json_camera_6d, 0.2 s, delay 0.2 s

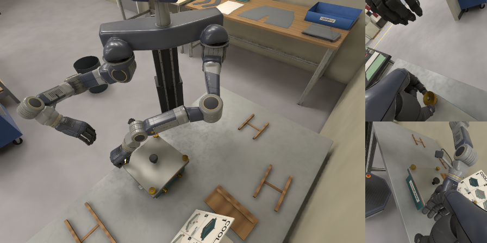R -432 72 855, 5 64 76, 100 1 -7, 40, tips 15 19 124, 21 74 126, 4 74 125, -13 75 122, -28 76 109. L -276 193 897, 6 66 75, 96 -23 14, 8, tips 16 -34 123, 14 -69 126, 6 -45 63, -10 -43 56, -22 -41 51. Base. Camera 916, -5 -65 -76
{"right": {"position": [-0.432, 0.072, 0.855], "rotation": [0.046, -0.765, 0.642, 0.998, 0.005, -0.065], "gripper": 0.040, "thumb": [0.015, 0.019, 0.124], "index": [0.021, 0.074, 0.126], "middle": [0.004, 0.074, 0.125], "ring": [-0.013, 0.075, 0.122], "little": [-0.028, 0.076, 0.109]}, "left": {"position": [-0.276, 0.193, 0.897], "rotation": [-0.264, -0.710, 0.653, 0.963, -0.233, 0.136], "gripper": 0.008, "thumb": [0.016, -0.034, 0.123], "index": [0.014, -0.069, 0.126], "middle": [0.006, -0.045, 0.063], "ring": [-0.010, -0.043, 0.056], "little": [-0.022, -0.041, 0.051]}, "base": [0.000, 0.000, 0.000]}

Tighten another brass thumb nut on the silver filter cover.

{"right": {"position": [-0.433, 0.069, 0.857], "rotation": [0.046, -0.764, 0.644, 0.998, 0.004, -0.066], "gripper": 0.040, "thumb": [0.015, 0.019, 0.124], "index": [0.021, 0.074, 0.126], "middle": [0.004, 0.073, 0.125], "ring": [-0.013, 0.075, 0.122], "little": [-0.028, 0.077, 0.109]}, "left": {"position": [-0.286, 0.175, 0.913], "rotation": [-0.223, -0.736, 0.639, 0.974, -0.201, 0.107], "gripper": 0.000, "thumb": [0.021, -0.073, 0.102], "index": [0.024, -0.022, 0.101], "middle": [0.006, -0.045, 0.063], "ring": [-0.010, -0.042, 0.056], "little": [-0.022, -0.042, 0.050]}, "base": [0.000, 0.000, 0.000]}
